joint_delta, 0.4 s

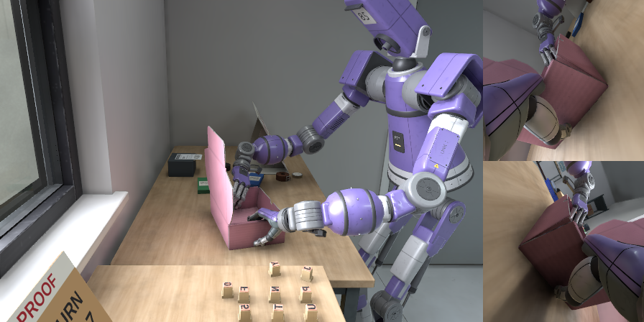R joints 47 25 -17 68 85 -59 -105, 576 -159 21, 51 22 -83, 5 96 29, 14, tips 14 33 123, 24 60 124, 4 63 126, -13 67 121. L joints 56 25 -36 63 95 -52 -106, 587 90 21, 48 -28 -83, 4 96 -29, 12, tips 14 -35 122, 21 -61 123, 4 -64 125, -12 -66 122. Torso joints 469. Base. Camera 945 968 569, -32 -90 -31, -95 33 2

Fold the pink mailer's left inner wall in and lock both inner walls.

R502506475520447518520508t501496502i498505500m500503499r500499500 L506508467527434530546496t501496499i500500500m500500500r500500500 T499 B500500500
